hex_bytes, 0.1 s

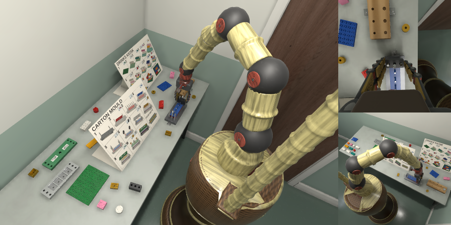R 189 916 928, 8 99 14, 90 -1 -44, 57. Base. Camera 993, 8 75 65, 99 -11 0

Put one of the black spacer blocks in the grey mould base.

7F280384B800800800A32800800800
